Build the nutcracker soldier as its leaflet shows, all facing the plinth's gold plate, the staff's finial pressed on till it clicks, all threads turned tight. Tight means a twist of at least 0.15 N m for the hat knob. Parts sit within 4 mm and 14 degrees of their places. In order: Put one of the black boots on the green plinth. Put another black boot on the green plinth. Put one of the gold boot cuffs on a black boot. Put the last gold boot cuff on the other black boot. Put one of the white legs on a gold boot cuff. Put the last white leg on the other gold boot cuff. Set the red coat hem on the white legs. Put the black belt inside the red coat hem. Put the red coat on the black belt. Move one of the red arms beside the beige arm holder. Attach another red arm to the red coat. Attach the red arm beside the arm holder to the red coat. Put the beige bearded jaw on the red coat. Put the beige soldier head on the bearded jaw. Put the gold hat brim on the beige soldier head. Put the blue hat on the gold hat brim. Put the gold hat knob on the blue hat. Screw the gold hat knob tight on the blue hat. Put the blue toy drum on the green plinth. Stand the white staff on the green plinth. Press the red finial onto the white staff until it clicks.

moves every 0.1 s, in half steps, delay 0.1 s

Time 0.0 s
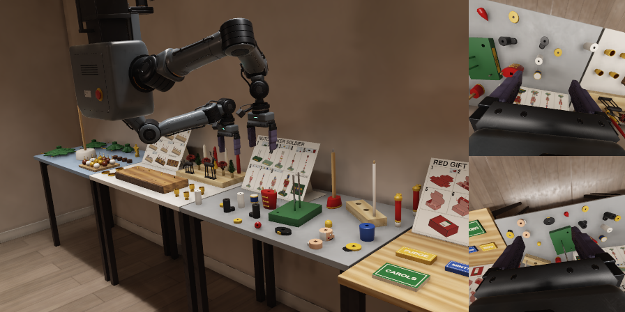C514 R519593673500600500433500574094e501492609 L486619774500600500433500574094e400584758

hold
B500500498
B500500492
B501499484
B501498476
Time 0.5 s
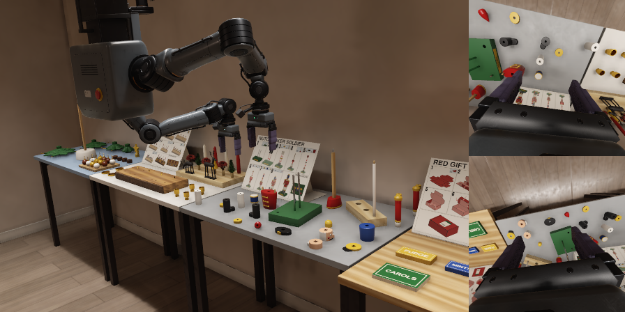C514 R518593672500600500433500575094e501492608 L486619773500600500433500575094e400584758

B501498468
B502498461
B502497454
B502496447
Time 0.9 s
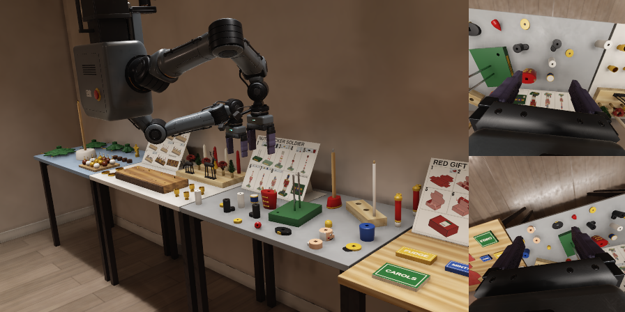C514 R516593657500600500442500582094e493492597 L496619760500600500442500582094e407584756

B502496441
B503496436
B503496432
B503496428
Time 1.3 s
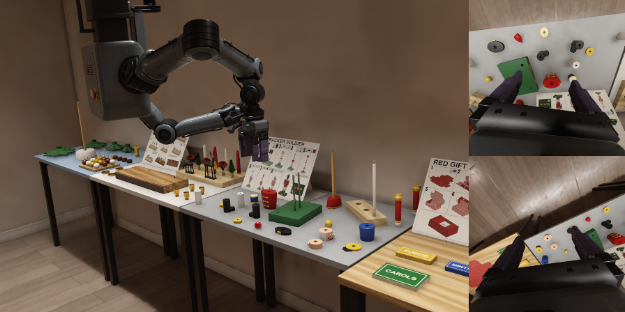C514 R510593632500600500459500591094e476493578 L509619738500600500458500591094e420584750

B503495424
B503495421
B503495420
B503495419
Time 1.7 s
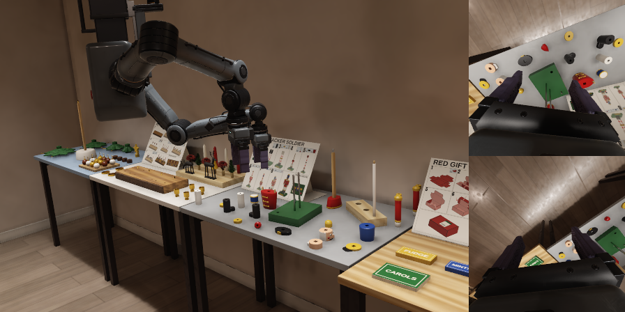C514 R495593603500600500481500598094e450493559 L519619706500600500481500598094e435584739

B503495419
B503495419
B503495421
B503495423
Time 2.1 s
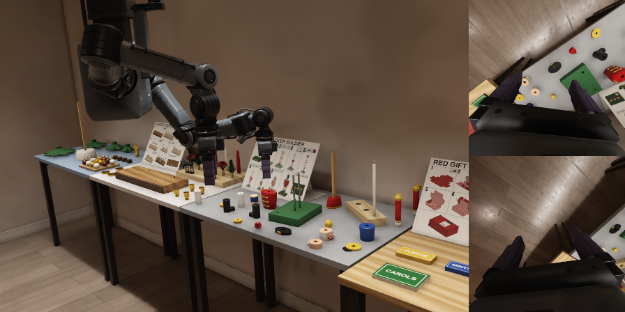C514 R471593578500600500506500600094e417493546 L520619671500600500506500600094e448584724

B503495426
B503496430
B503496434
B503496439
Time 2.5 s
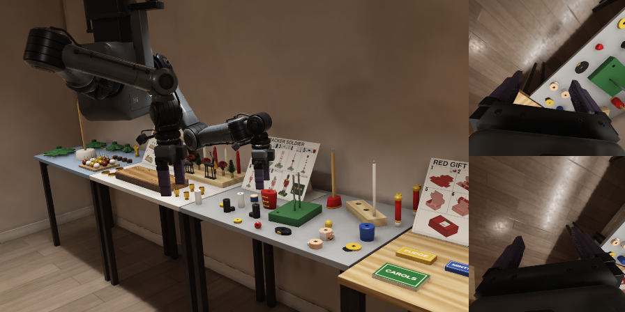C514 R449593562500600500526500597094e385493541 L516619644500600500526500597094e456584708

B502496445
B502497452
B502498458
B501498465
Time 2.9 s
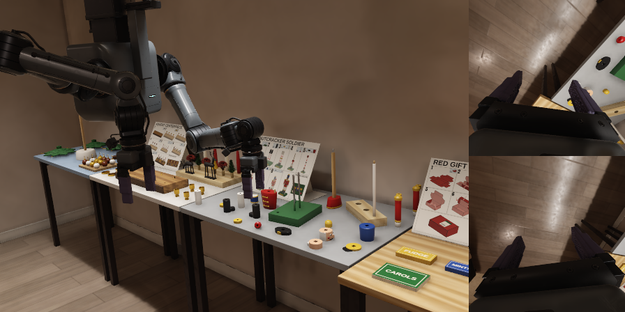C514 R427593552500600500542500591094e361493543 L507619621500600500542500591094e460584694

B501498472
B501499480
B501499488
hold
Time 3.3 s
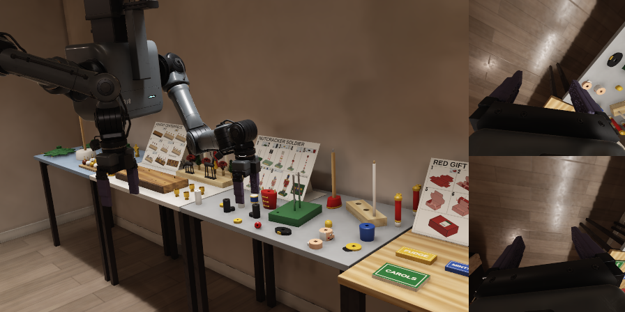C514 R415593548500600500551500586094e349493545 L501619610500600500550500586094e461584687

hold
hold
hold
hold
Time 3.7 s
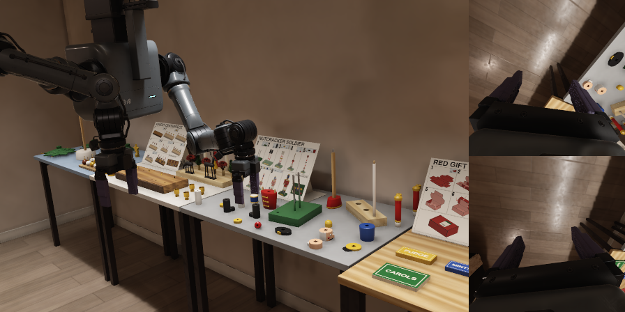C514 R415593548500600500551500586094e348492545 L501619609500600500551500586094e461584687

hold
L504502502501502498500
L512506503501506494500
L525512507499510488500
L536518512499516482500
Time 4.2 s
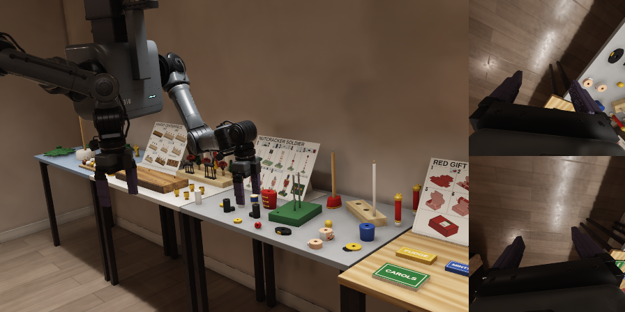C514 R415593548500600500551500586094e348492545 L502619609502600500553499585094e461584687

L546522519502522477500
L555524520502528472500
L563528526503534469500
L569532531507540464500e534508550
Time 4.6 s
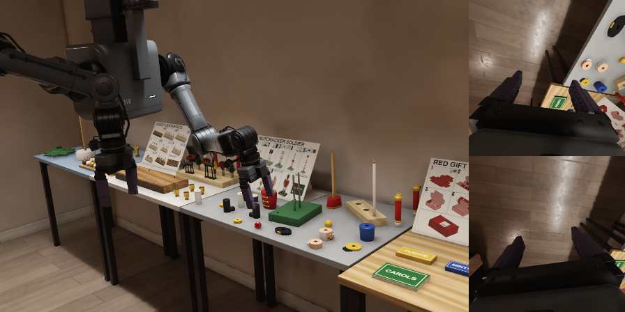C514 R415593548500600500551500586094e348492545 L514625614522597499567486573094e465586694

L573532537512546459500e538504557
L575530542515550456500e537504569
L574532546520556456500e537502578
L568534553527560455500e538500583
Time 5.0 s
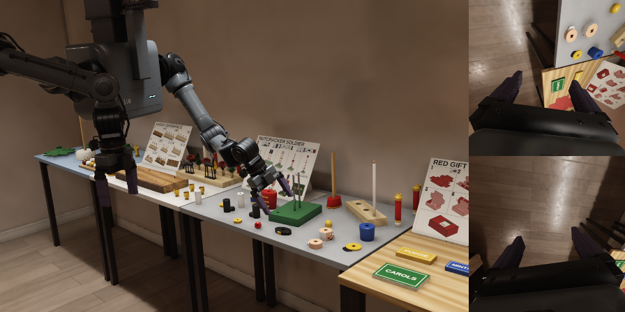C514 R415593548500600500551500586094e348492545 L530632622550586495579456543094e473588707

L562534558532564453500e537494589
L554536566537568453500e534488594
L542538573540570454500e530482599
L529542581546570457500e527476600
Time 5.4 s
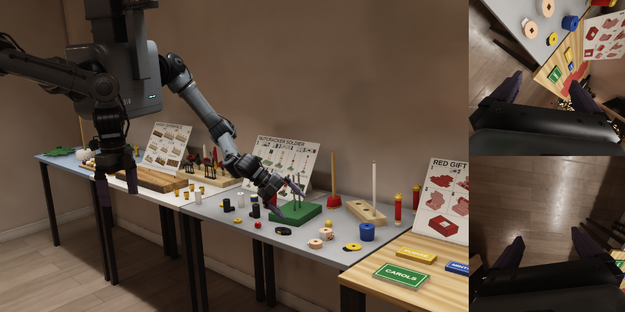C514 R415593548500600500551500586094e348492545 L541638634571569486569428495094e481586727

L517544589549570459500e525470601
L505546596548570460500e520464601
L491548608549568463500e517456600
L479546615550566467500e512450595
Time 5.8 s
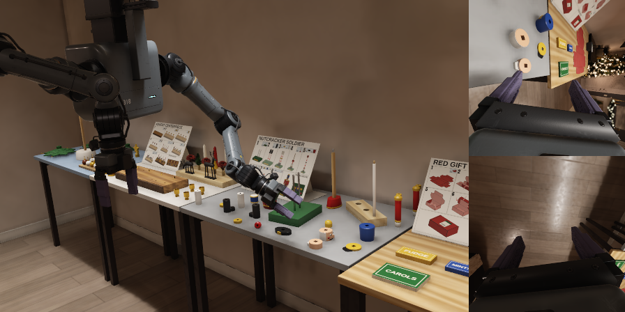C514 R415593548500600500551500586094e348493545 L545648654578554467526425439094e486580749

L470542620546564470500
L462540628545560472500
L454534631542556475500
L447526628538554480500
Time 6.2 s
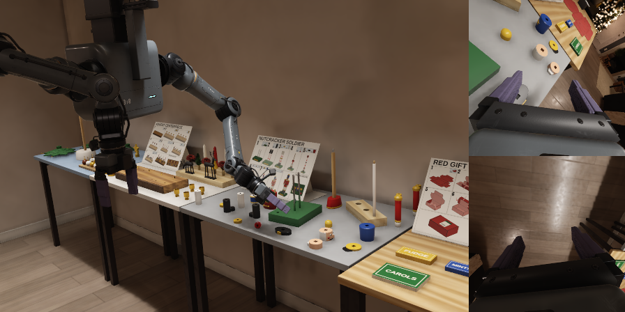C514 R415593548500600500551500586094e348492545 L538658681570552450475453415094e487568769

L445518627534550482500
L444512620529544484500e493442554
L444506611525540487500e493446545
L449500600520534489500e491452540
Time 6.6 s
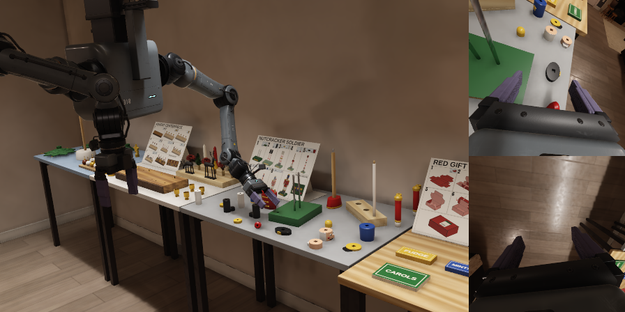C514 R415593548500600500551500586094e348492545 L524662712555559440435484426094e485555784

L452496588517528492500
L459494572514524493500
L468494558511520494500
L475496541506514496500
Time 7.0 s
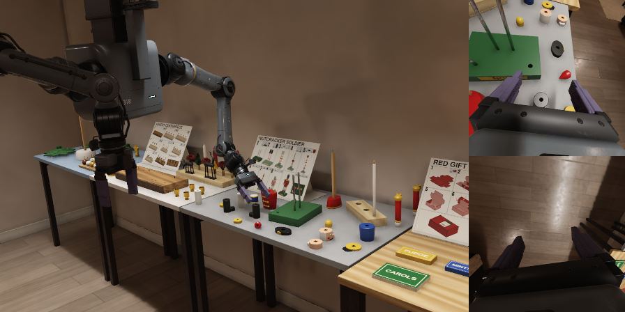C514 R415593548500600500551500586094e348492545 L514661730545563437420498440094e483545792

L484496526503508499500
L493498510
hold
hold
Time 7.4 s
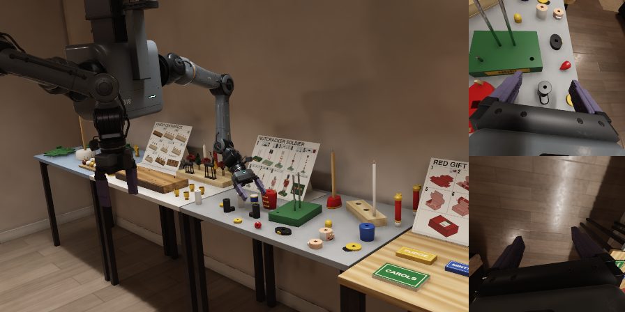C514 R415593548500600500551500586094e348492545 L511660735543564436417500444094e481542795

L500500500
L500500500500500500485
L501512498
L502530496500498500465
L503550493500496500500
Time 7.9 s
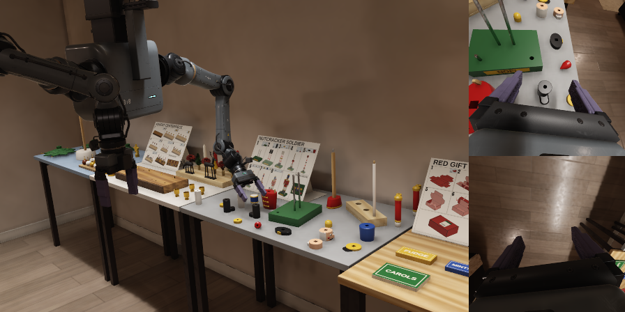C514 R415593548500600500551500586094e348492545 L511662735543564436417500444090e481543794

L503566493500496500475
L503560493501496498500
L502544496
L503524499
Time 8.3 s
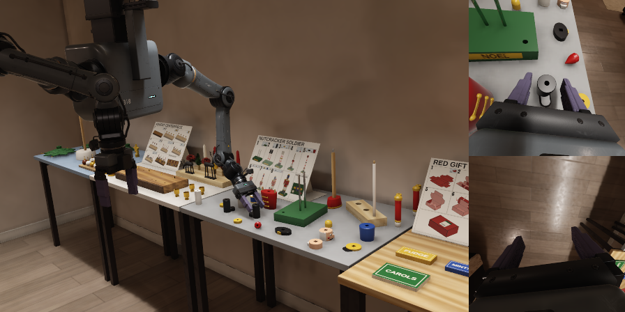C514 R415593548500600500551500586094e348492545 L512675733545564437419500442058e481555788

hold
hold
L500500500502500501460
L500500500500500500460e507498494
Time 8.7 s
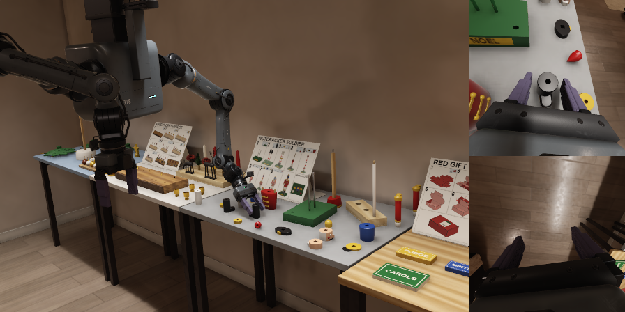C514 R415593548500600500551500586094e348492545 L512677733545564438419500442058e481558786

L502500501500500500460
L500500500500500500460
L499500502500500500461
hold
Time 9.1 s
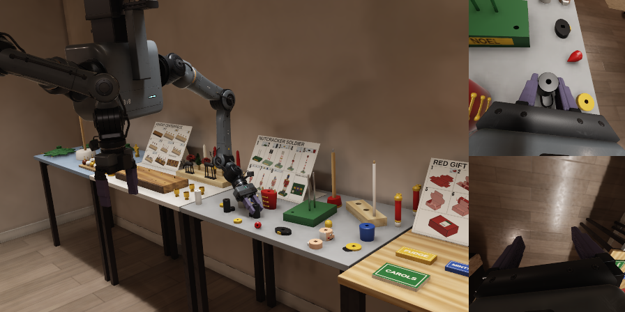C514 R415593548500600500551500586094e348492545 L512677733545564438419500442036e481558786

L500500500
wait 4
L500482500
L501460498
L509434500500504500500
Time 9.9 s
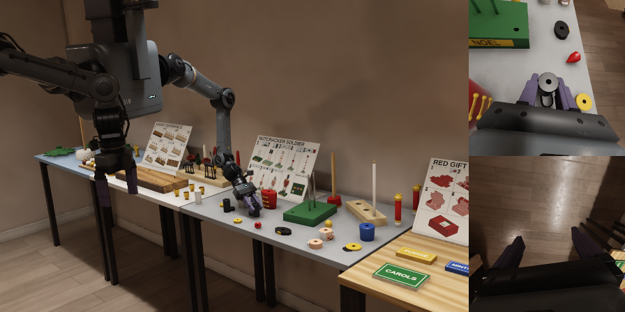C514 R415593548500600500551500586094e348492545 L512675733545564438419500442035e482557787

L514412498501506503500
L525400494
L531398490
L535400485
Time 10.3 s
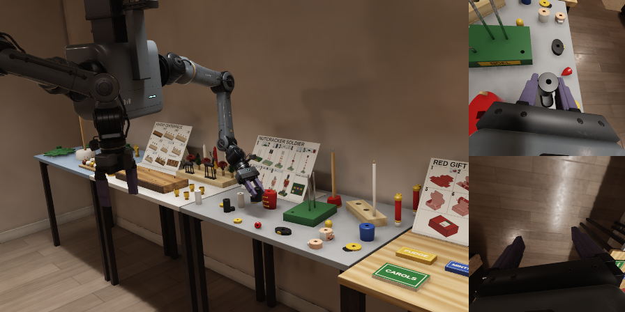C514 R415593548500600500551500586094e348492545 L515657732543565438418500443035e482539795

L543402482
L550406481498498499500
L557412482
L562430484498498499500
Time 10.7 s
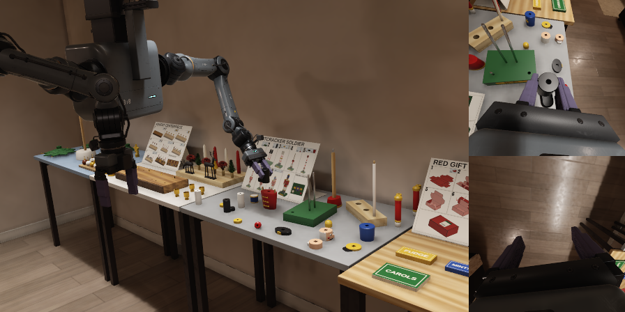C514 R415593548500600500551500586094e348492545 L526633728544565437418500443035e477523802

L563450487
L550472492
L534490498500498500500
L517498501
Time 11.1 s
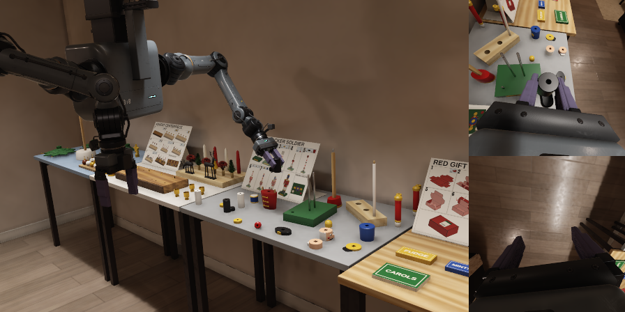C514 R415593548500600500551500586094e348492545 L537624726544564437418500442035e476518803

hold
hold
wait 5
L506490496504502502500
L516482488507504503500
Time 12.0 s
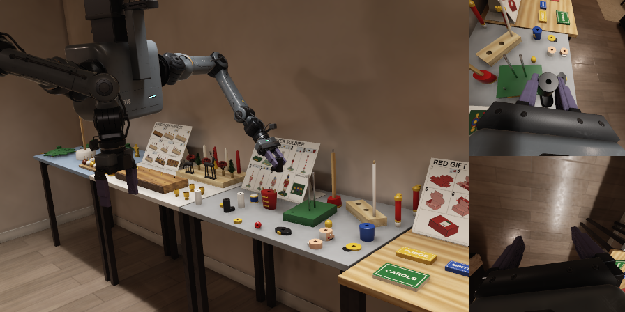C514 R415593548500600500551500586094e348492545 L539624726545564438419500442035e476519803

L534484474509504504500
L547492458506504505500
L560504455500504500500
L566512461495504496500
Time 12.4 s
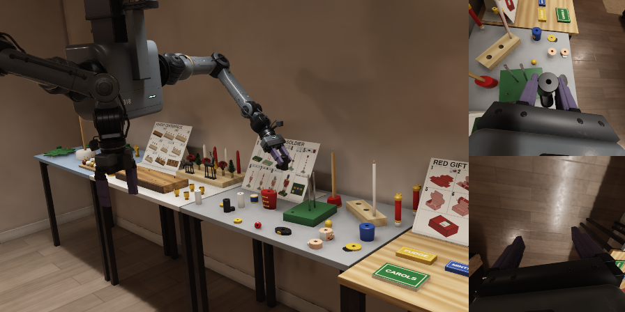C514 R415593548500600500551500586094e348492545 L544621722541568440417501444035e479521801

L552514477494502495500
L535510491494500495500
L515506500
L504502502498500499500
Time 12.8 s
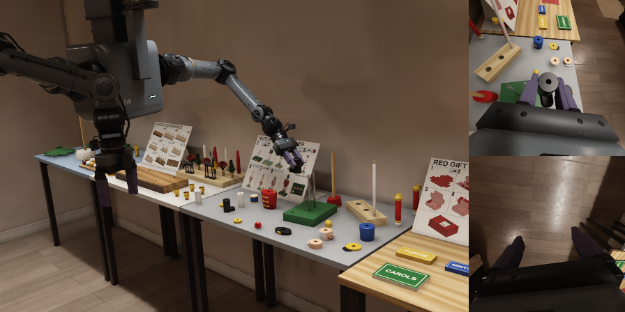C514 R415593548500600500551500586094e348492545 L557624715542565436416501446035e485527796

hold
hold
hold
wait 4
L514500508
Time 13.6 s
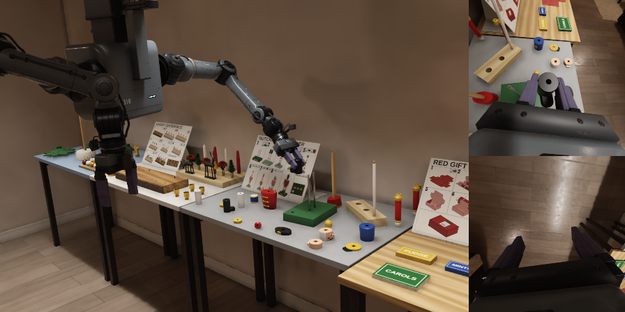C514 R415593548500600500551500586094e348492545 L558624715542564436416501446035e485528796

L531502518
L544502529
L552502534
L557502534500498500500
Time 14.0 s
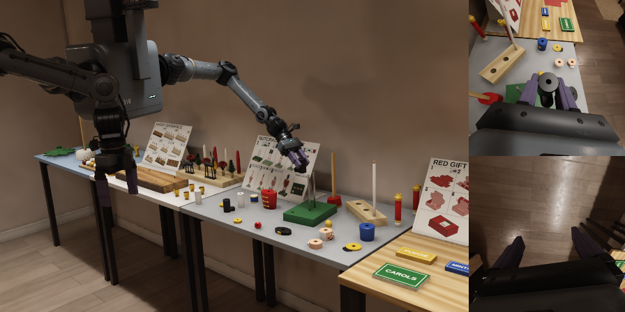C514 R415593548500600500551500586094e348492545 L564625719542564436416501446035e486529795

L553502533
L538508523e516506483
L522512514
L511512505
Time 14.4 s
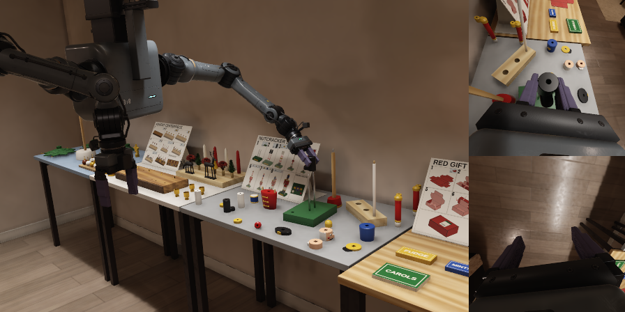C514 R415593548500600500551500586094e348492545 L574626726542564436416500445035e489531791

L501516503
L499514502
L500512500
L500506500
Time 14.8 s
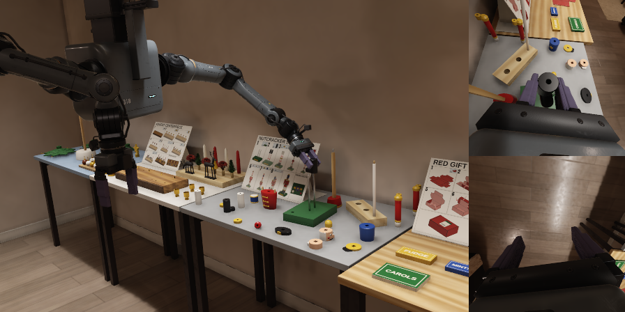C514 R415593548500600500551500586094e348492545 L576629727543564436417500445035e491533790

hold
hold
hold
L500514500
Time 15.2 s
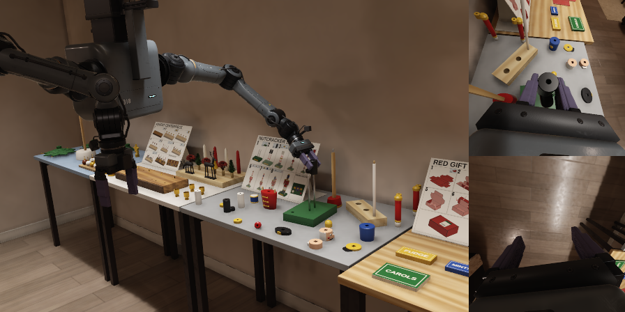C514 R415593548500600500551500586094e348492545 L576629727543564436417501445035e491533789

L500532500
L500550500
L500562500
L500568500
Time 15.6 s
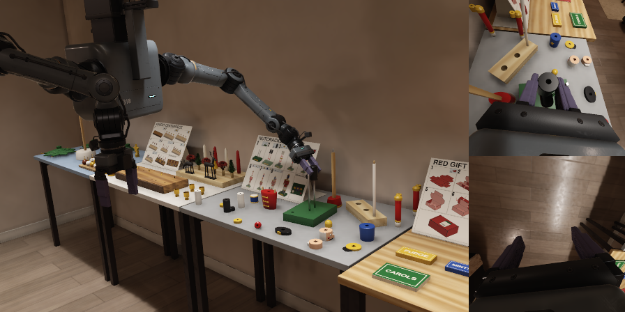C514 R415593548500600500551500586094e348492545 L576638727542564436416500445035e492537787

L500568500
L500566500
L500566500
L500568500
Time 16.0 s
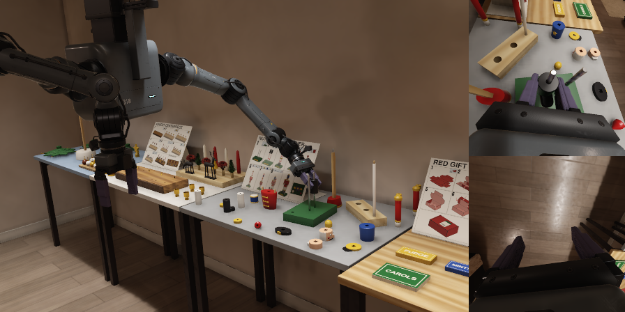C514 R415593548500600500551500586094e348492545 L576653727542564436416500445035e494548779

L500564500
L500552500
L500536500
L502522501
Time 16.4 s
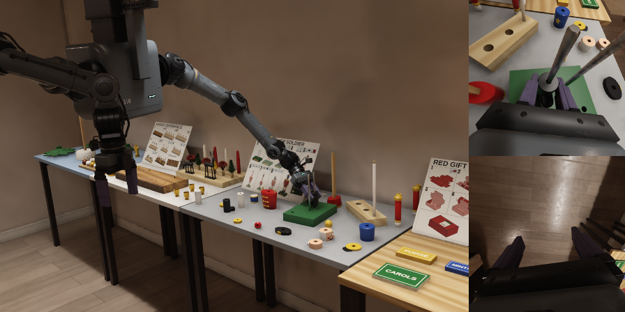C514 R415593548500600500551500586094e348492545 L576665727542564436416500445035e493561769

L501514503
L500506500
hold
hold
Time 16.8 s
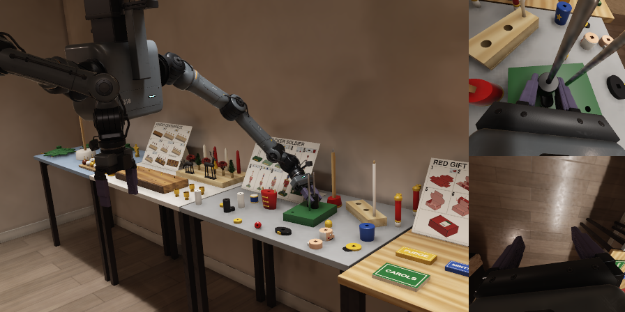C514 R415593548500600500551500586094e348492545 L576668727543564436417500445035e493565765

L500500500500500500510
L500500500500500500508
hold
hold
L499498502
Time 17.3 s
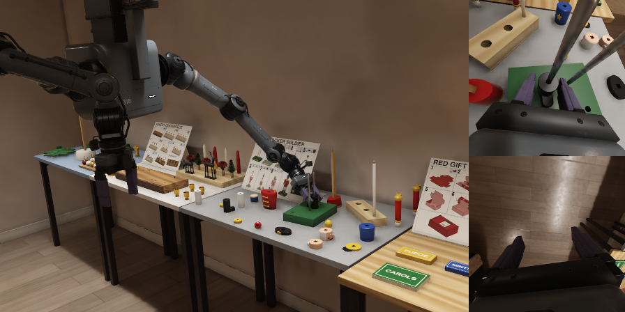C514 R415593548500600500551500586094e348492545 L576668727543564436417501445043e493565765

L492488512
L485476524
L474460543
L461450553500502500500
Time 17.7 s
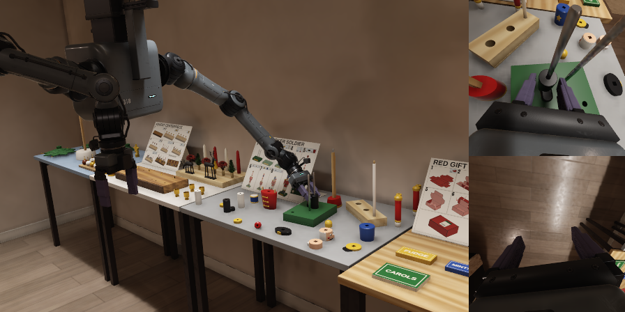C514 R415593548500600500551500586094e348492545 L573664731543564436417501445043e492561770

L439452554498510499500
L418462546497518501500
L404472538497520501500
L399478534498518499510
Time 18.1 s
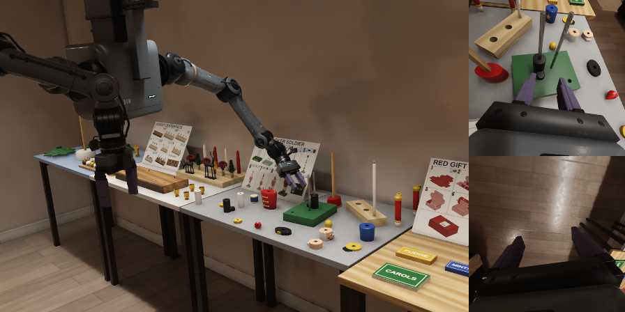C514 R415593548500600500551500586094e348492545 L558654742537564433412501452043e488547786

L397484530500518500500
L396488528499516502515
L394492527497516501500
L394496527497514501500
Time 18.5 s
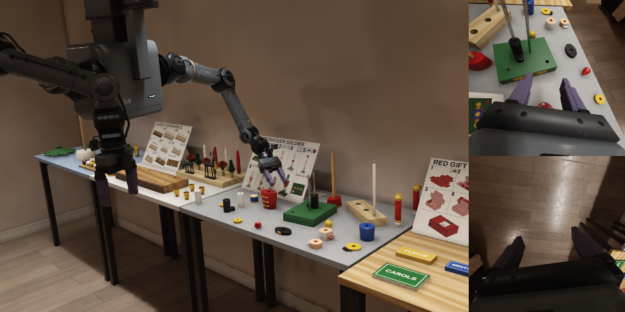C514 R415593548500600500551500586094e348492545 L535651748529564429407501463058e482537796

L395498525500514500500
L395500525500514500500
L393504524499514502500
L394508522499514502500
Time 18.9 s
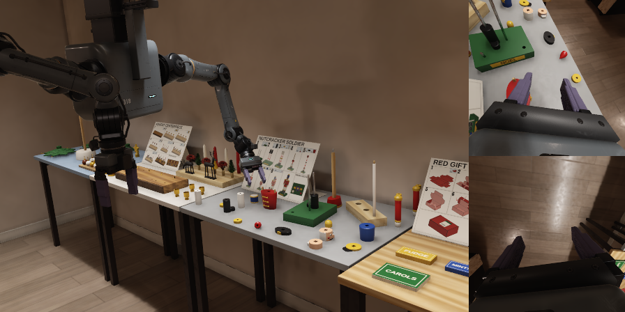C514 R415593548500600500551500586094e348492545 L511651754521564426404500473058e478531800

L394514521500512500500
L397520520500512500500
L405528517500512500500
L421532515500512500500
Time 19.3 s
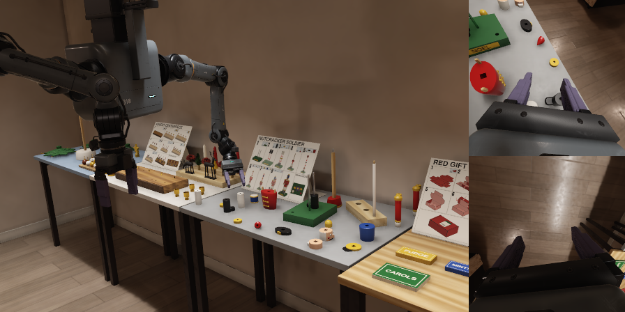C514 R415593548500600500551500586094e348492545 L488654758514564424402500482058e476532802

L448530509500508500500e500534491
L472526505502504501500
L491514500
L497504501
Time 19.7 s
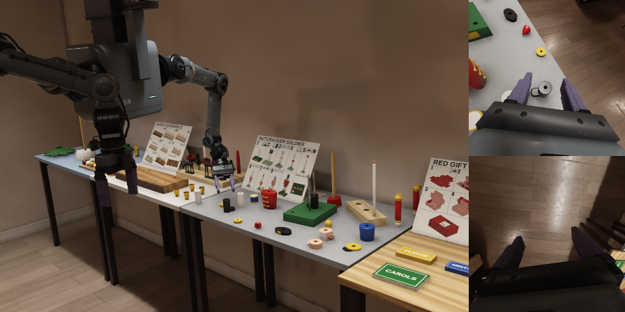C514 R415593548500600500551500586094e348493545 L478660759510564424401500487058e475539800

hold
hold
L500518496500502500500
L500538496500504500500
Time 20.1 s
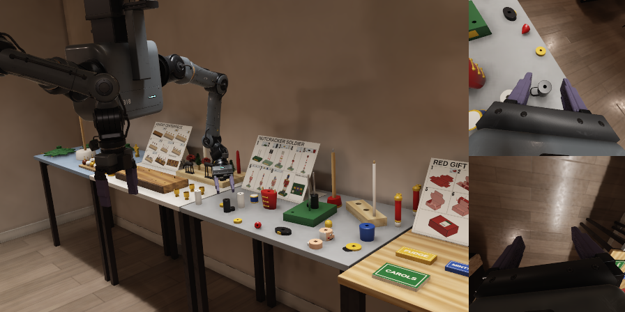C514 R415593548500600500551500586094e348493545 L478661760510565424401500487058e475539800

L500558491
L500566491500504500500
L499556493
L502536496500500500500
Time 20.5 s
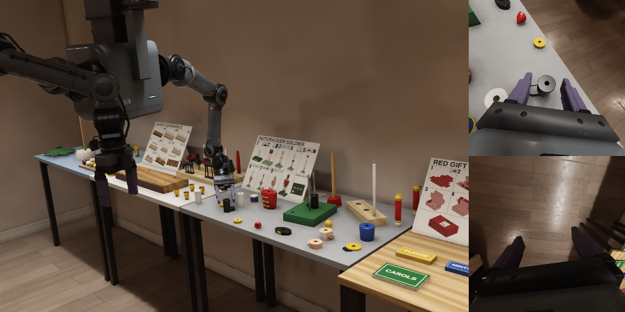C514 R415593548500600500551500586094e348493545 L478672758508564424400500490058e473551796

L500518500
hold
hold
L500500500500500500460
L500500500500500500460
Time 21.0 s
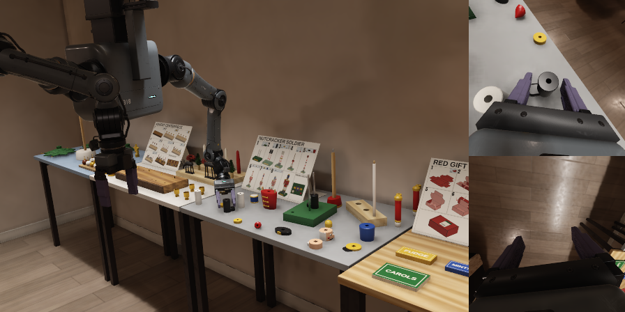C514 R415593548500600500551500586094e348492545 L478677757508564424400500490058e472557794

L500500500500500500460
hold
L500500500500500500460
L500500500500500500490
